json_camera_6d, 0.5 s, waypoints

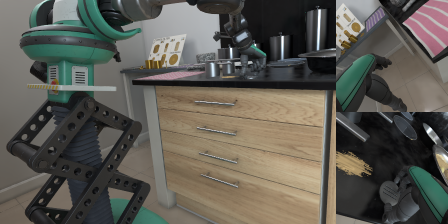R 326 -135 970, 10 97 24, 78 -23 59, 34, tips 16 13 110, 15 81 111, 6 43 74, -10 40 66, -21 39 60. L -330 -295 1420, 11 97 24, -69 24 -68, 96, tips 15 12 123, 21 -106 124, 4 -106 125, -13 -107 122, -28 -104 102. Base. Camera 955, -11 -97 -24
{"right": {"position": [0.326, -0.135, 0.970], "rotation": [-0.623, -0.125, 0.772, 0.775, -0.225, 0.590], "gripper": 0.034, "thumb": [0.016, 0.013, 0.110], "index": [0.015, 0.081, 0.111], "middle": [0.006, 0.043, 0.074], "ring": [-0.010, 0.040, 0.066], "little": [-0.021, 0.039, 0.060]}, "left": {"position": [-0.330, -0.295, 1.420], "rotation": [0.719, 0.090, -0.689, -0.687, 0.243, -0.685], "gripper": 0.096, "thumb": [0.015, 0.012, 0.123], "index": [0.021, -0.106, 0.124], "middle": [0.004, -0.106, 0.125], "ring": [-0.013, -0.107, 0.122], "little": [-0.028, -0.104, 0.102]}, "base": [0.000, 0.000, 0.000]}

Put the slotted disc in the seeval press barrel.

{"right": {"position": [0.326, -0.130, 0.971], "rotation": [-0.624, -0.124, 0.771, 0.775, -0.221, 0.592], "gripper": 0.018, "thumb": [0.015, 0.017, 0.109], "index": [0.016, 0.075, 0.108], "middle": [0.006, 0.043, 0.071], "ring": [-0.010, 0.040, 0.064], "little": [-0.021, 0.039, 0.057]}, "left": {"position": [-0.330, -0.295, 1.421], "rotation": [0.718, 0.090, -0.690, -0.687, 0.244, -0.684], "gripper": 0.096, "thumb": [0.015, 0.012, 0.123], "index": [0.021, -0.106, 0.124], "middle": [0.004, -0.106, 0.125], "ring": [-0.013, -0.107, 0.122], "little": [-0.028, -0.104, 0.102]}, "base": [0.000, 0.000, 0.000]}
